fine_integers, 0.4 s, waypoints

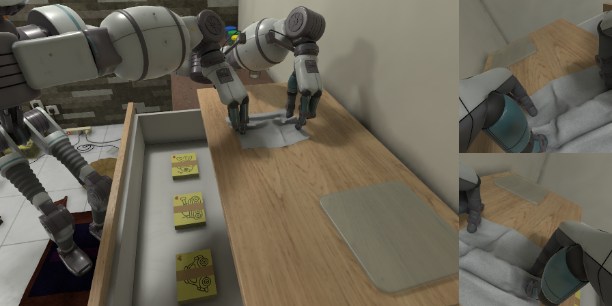R 793 238 970, 11 13 -98, 78 -62 1, 5, tips 22 39 153, 24 75 155, 9 55 87. L 904 360 971, -8 -11 -99, -76 65 -1, 21, tips 22 -30 153, 22 -88 155, 9 -54 92. Camera 1126 -306 1377, -44 65 -62, 83 56 1
79322,23836,97018,-27534,-13337,-2476,496,2208,3918,15288,2401,7454,15476,876,5454,8732,90376,35988,97075,12651,-27403,1021,2076,2168,-2962,15291,2238,-8762,15489,884,-5394,9248

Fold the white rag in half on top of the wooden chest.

79656,23705,97391,-27581,-13524,-2449,500,2108,3918,15288,2401,7354,15476,876,5457,8949,90483,35954,96800,12641,-27421,1097,2010,2137,-3041,15289,2232,-8779,15486,881,-5335,9211
